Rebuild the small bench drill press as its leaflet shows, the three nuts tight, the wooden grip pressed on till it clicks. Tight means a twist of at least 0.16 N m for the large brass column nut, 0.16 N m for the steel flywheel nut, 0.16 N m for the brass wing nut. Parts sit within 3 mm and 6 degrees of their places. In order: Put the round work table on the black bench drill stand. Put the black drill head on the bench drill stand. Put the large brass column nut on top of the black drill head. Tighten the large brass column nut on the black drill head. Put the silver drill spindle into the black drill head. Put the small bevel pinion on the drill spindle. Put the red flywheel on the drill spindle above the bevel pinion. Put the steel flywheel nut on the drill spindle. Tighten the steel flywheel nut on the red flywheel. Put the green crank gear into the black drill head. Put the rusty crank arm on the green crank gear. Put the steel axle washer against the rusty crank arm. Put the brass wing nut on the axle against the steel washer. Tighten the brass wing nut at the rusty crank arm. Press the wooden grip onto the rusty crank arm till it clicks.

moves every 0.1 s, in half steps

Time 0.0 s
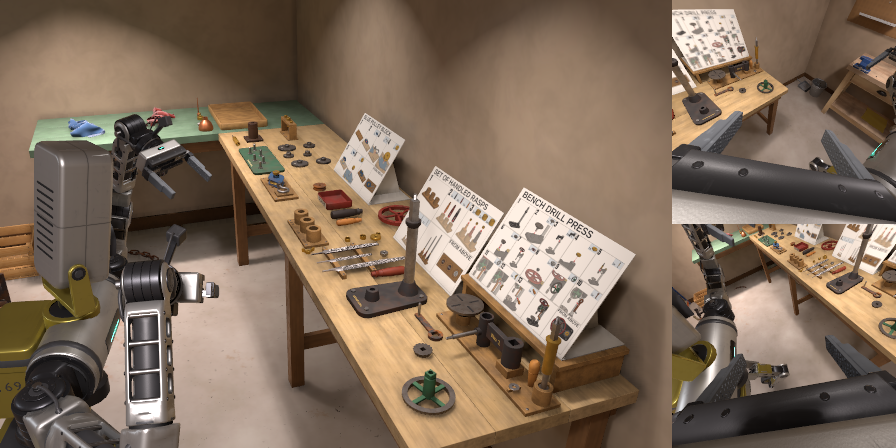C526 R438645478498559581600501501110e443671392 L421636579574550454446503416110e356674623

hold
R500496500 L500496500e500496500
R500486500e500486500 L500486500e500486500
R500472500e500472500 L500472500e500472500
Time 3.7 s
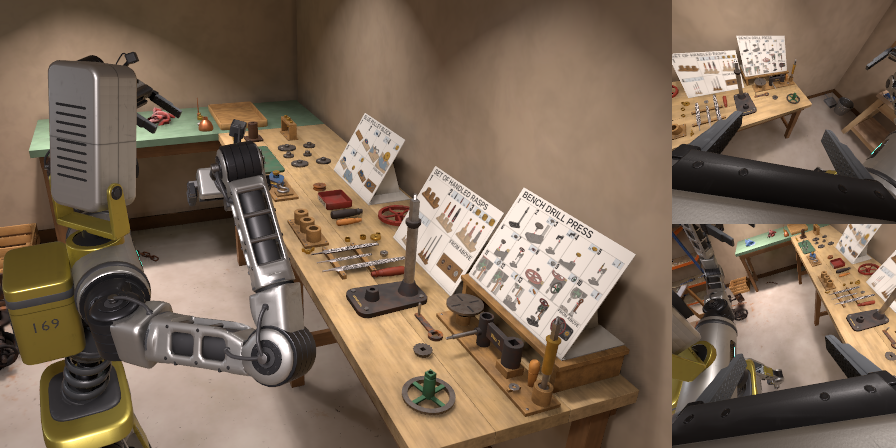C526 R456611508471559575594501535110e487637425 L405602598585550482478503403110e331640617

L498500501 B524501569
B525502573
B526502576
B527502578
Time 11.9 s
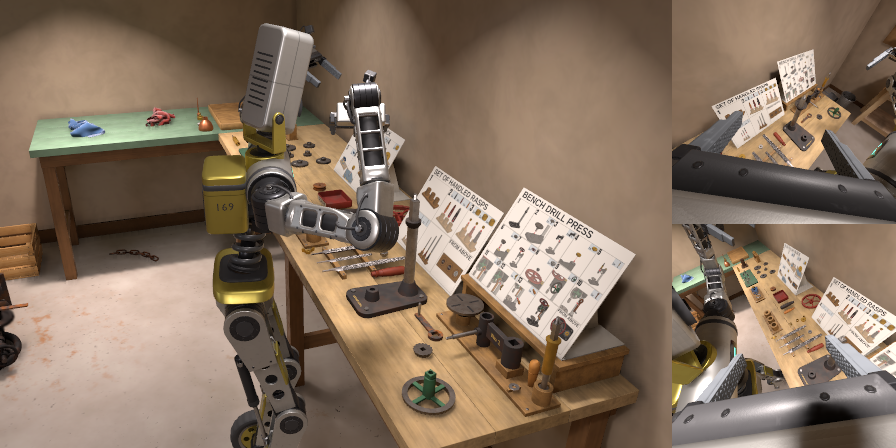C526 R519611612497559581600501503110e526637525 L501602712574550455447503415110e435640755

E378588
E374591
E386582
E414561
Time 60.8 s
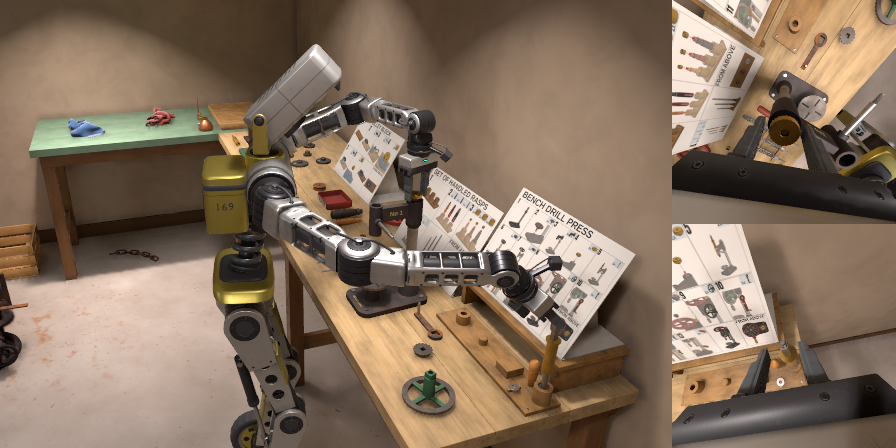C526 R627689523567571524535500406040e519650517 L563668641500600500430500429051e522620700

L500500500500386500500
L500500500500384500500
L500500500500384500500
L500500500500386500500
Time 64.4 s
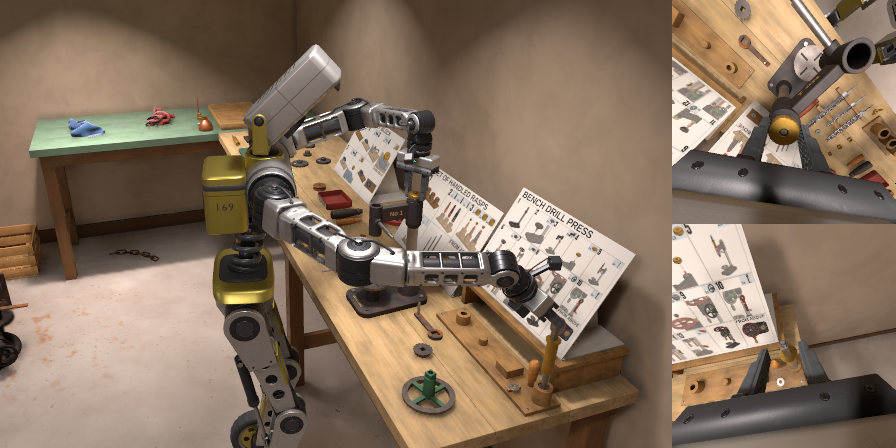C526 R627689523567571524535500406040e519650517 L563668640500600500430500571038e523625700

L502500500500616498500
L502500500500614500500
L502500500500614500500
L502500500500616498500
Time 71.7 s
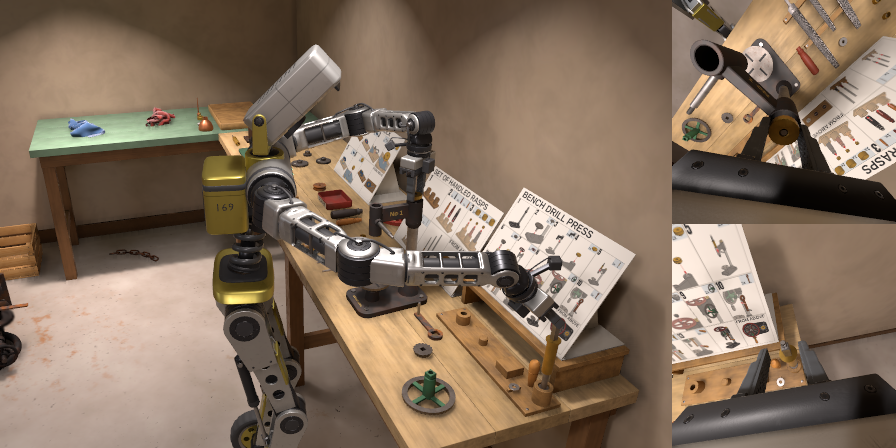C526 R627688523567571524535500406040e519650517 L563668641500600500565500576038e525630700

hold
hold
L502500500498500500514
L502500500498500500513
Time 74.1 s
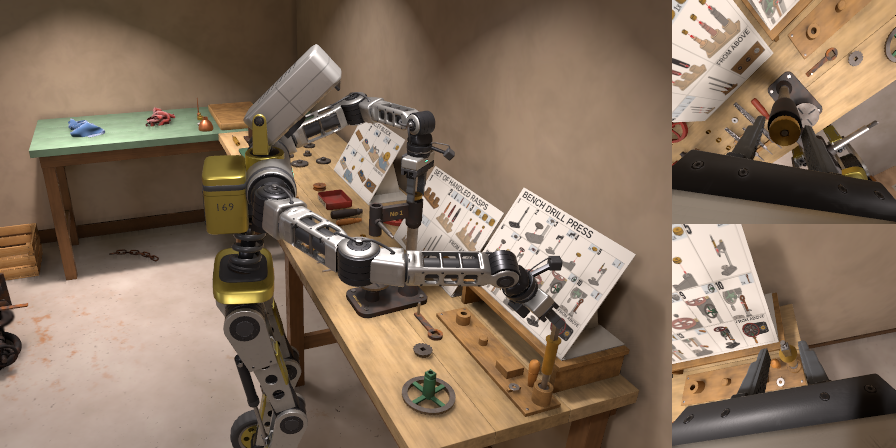C526 R627689523567571524535500406040e519650517 L563668641500600500453500412051e522620700

L500498500500390500500
L500500500500390500500
L500500498498390500500e492478496
L500500500500390500500
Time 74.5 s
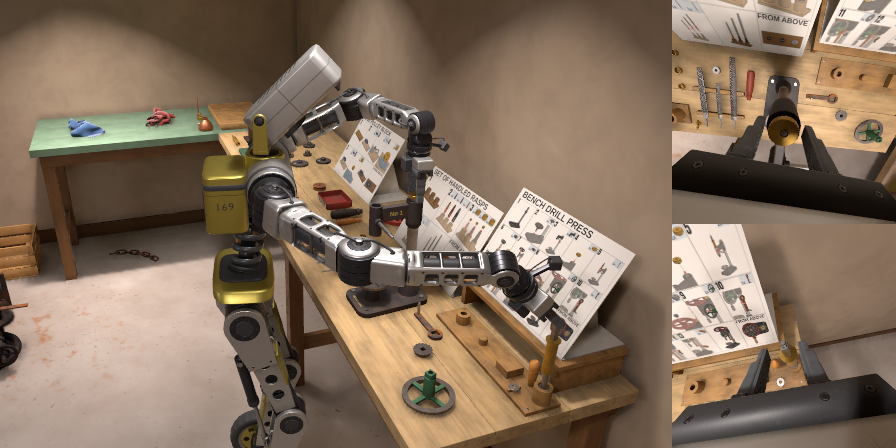C526 R627689523566571524535500406040e519650517 L564668640501600499534499406051e520616699

L500500500500390500500
L500500500500390500500
L500500500500398502500
L500500500500436502500
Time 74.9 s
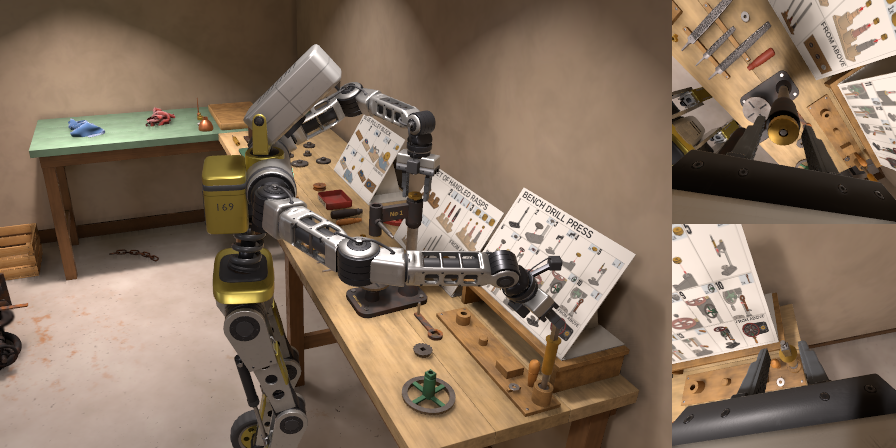C526 R627689523567571524535500406040e519650517 L563668640500600500590500456051e519612698

L500500500500478500500
hold
hold
L500500500500500500460
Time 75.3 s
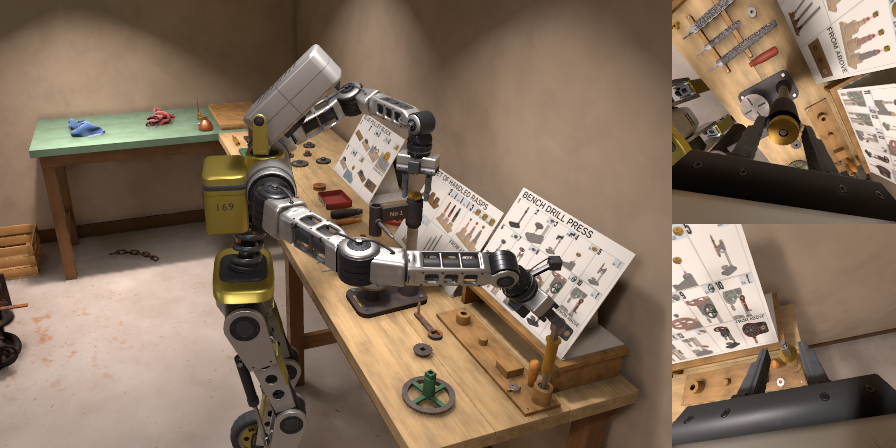C526 R627689523567571524535500406040e519650517 L563668640500600500592500460050e519612698

L500500500500500500460
L502500500498500500461
hold
L500500500500526498500
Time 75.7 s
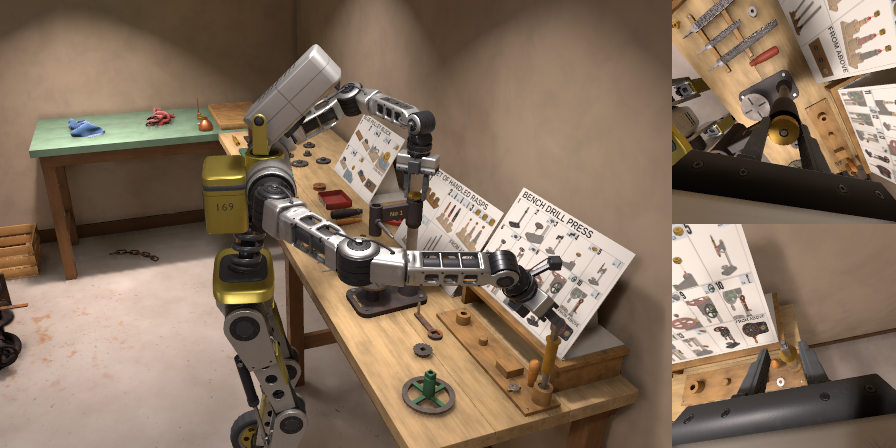C526 R627689523567571524535500406040e519650517 L563668640500600499591500458038e519612698

L500500500500574498500
L500500500500606500500
L500500500500616498500
L500500500500618498500
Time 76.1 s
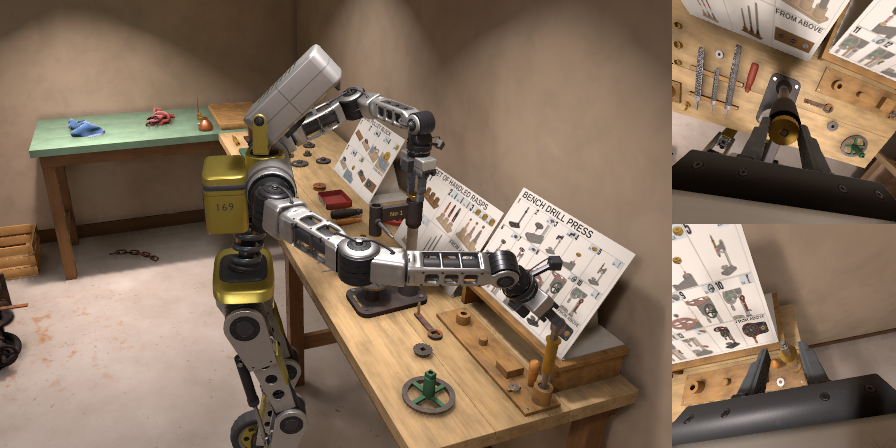C526 R627689523566571524535500406040e519650517 L563668640500600500534500406038e520616699

L500500500500618500500
L500500500500616500500
L500500500500616500500e502512504
L500500500500618500500
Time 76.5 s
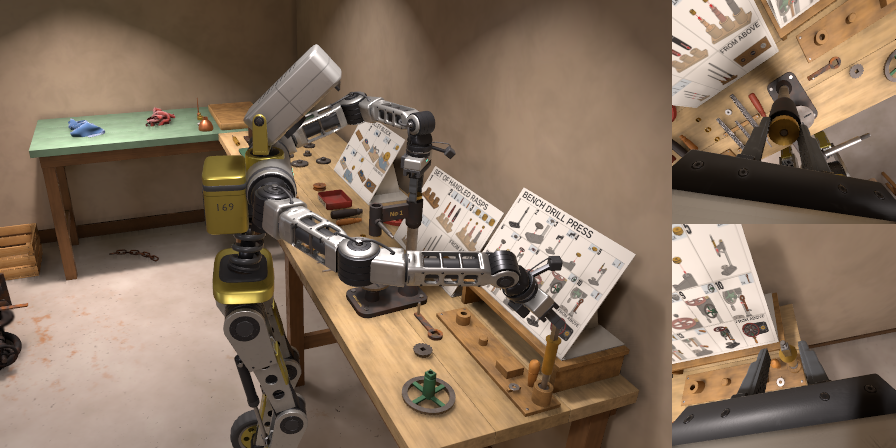C526 R627689523567571524535500406040e519650517 L563668640500600500449500414038e522620699

L500500500500618500500
L500500500500618500500
L500500500500618500500
L500500500500616500500
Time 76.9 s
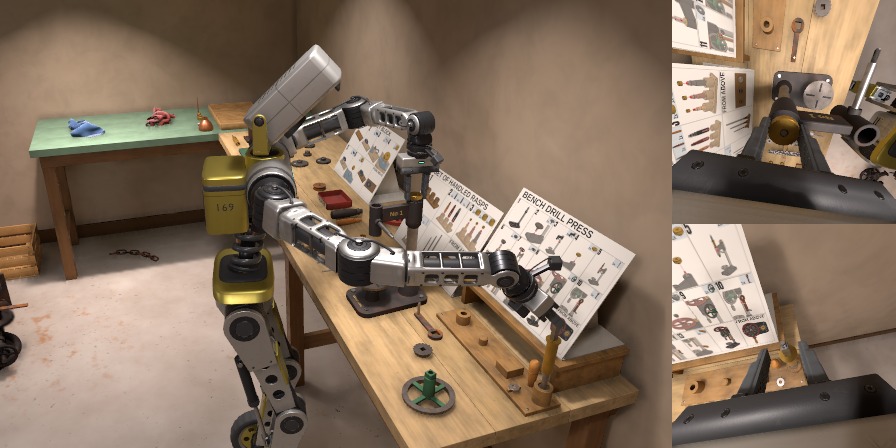C526 R627689523567571524535500406040e519650517 L563668640500600500401500486038e523623700

L502500500500616500500
L502500500500618500500
L502500500500618500500
L502500500500616500500e500504502
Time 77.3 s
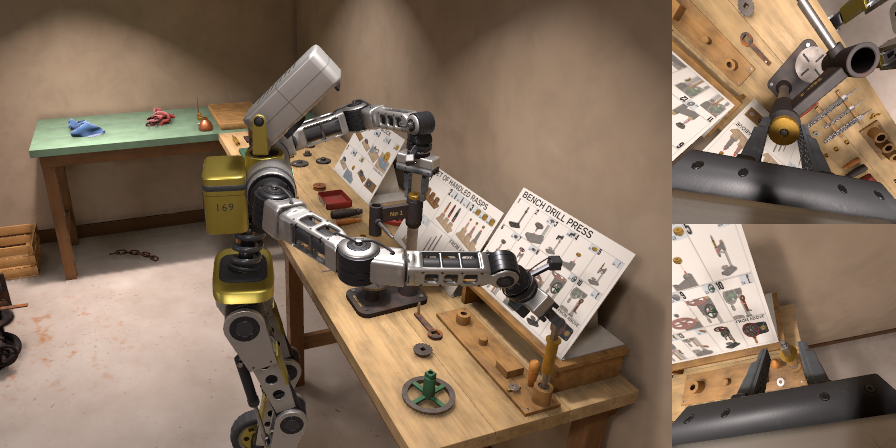C526 R627688523567571524535500406040e519650517 L563668640500600500426500568038e524626700

L502500500500616500500
L502500500500618500500
L502500500500618500500
L502500500500620500500
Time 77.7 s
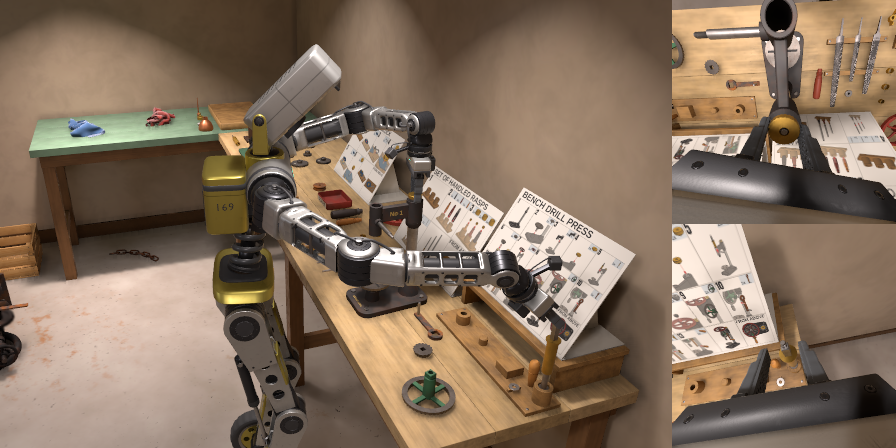C526 R627689523566571524535500406040e519650517 L564669640500600500504500600039e524628700

L498500500500622500500
L498500500500594500500
L500500500500548500500
hold
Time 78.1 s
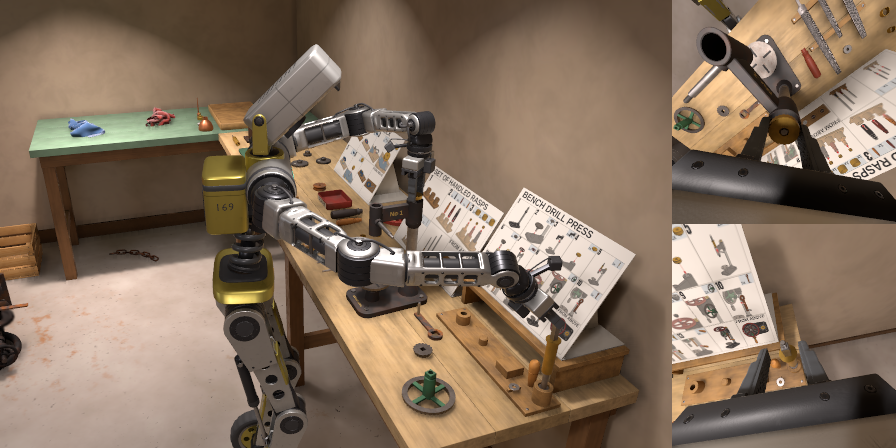C526 R627689523567571524535500406040e519650517 L563668640500600499554500584039e525630700

hold
L500500502500504500519
hold
hold
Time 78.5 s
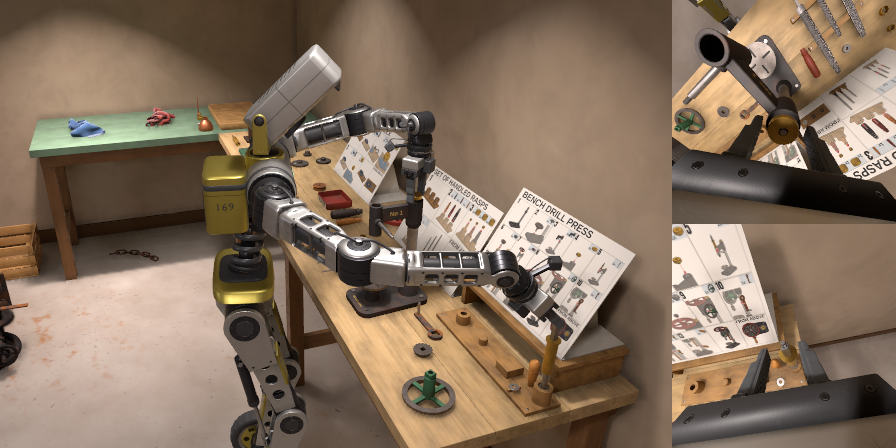C526 R627689523566571524535500406040e519650517 L563668641500600499554500584058e525630700

hold
R500502500 L498498500
R506512502 L500482500
R512524504 L500462500500496500500
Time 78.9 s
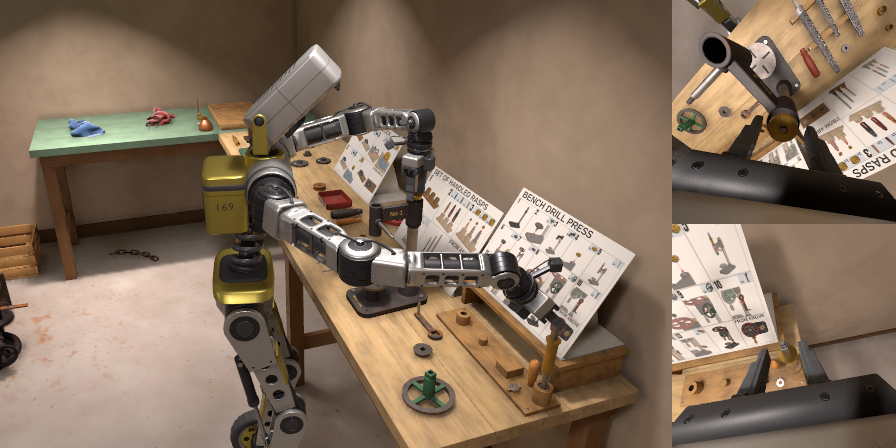C526 R628690523566571524535500406040e519651517 L563666641500600499555500584058e525629700

R516536506 L500454506502474498500
R518540508 L500456516502450496540e482452508
R518536508 L503468536502428494540e476452526
R516528506500500500500 L503482556500416492537
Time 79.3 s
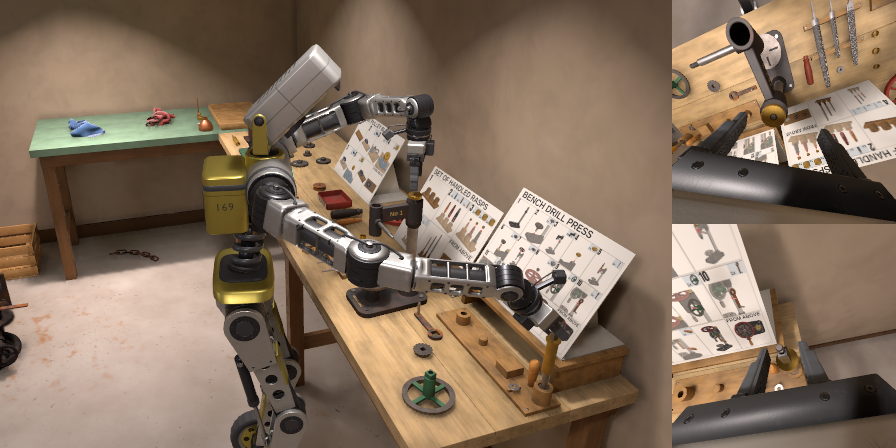C526 R632698525566571525535500406040e523654522 L564658646504600501515498599109e521620701

R510518504 L501500576500412492500
R504506502500500500460 L502512588500410492500
L502522598498410490500
L502532606496412490500
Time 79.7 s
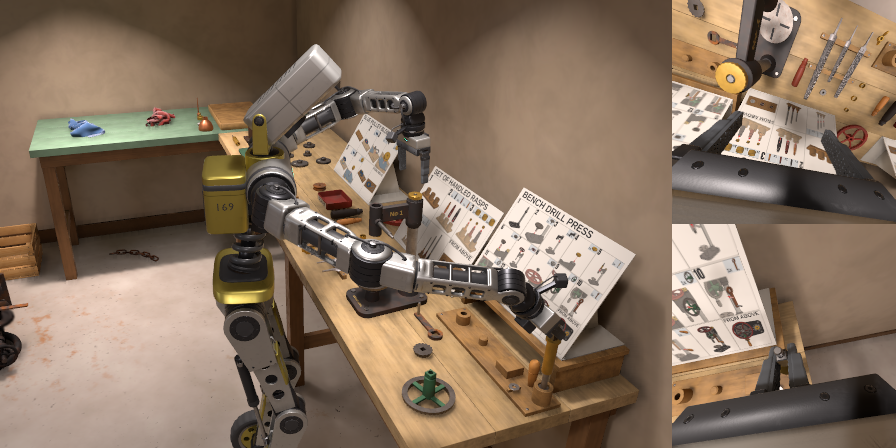C526 R632700525566571525535500406012e525655524 L564661666509599504450501586109e515620716

L502540612496414490500
L502546614496416490500e451520573
L502552612494420490500e449522567
L502554610494424490500
